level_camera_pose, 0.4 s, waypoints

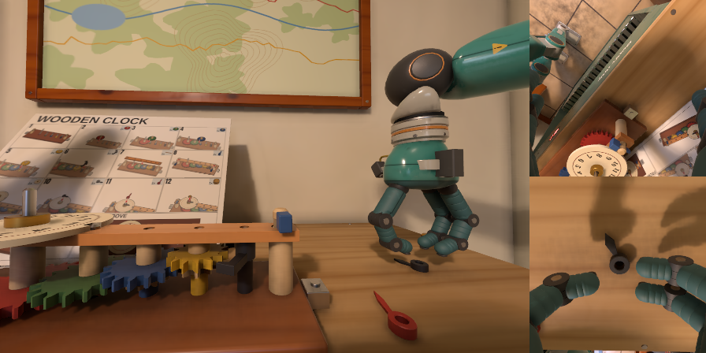R 209 98 240, 0 100 0, 99 0 13, 28, tips 0 -23 130, 12 22 131, -12 21 131. L -402 -44 53, -1 100 0, -64 -1 77, 126, tips 0 75 146, 12 -74 147, -12 -74 147. Base. Camera 122, 0 -2 100, 100 0 0
R552524310500600500599500513028t500500500i500500500m500500500 L400489263499600500436499577126t500500500i500500500m500500500 B500500500

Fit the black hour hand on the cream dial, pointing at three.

R552531311500600501599500511028 Lm500501500
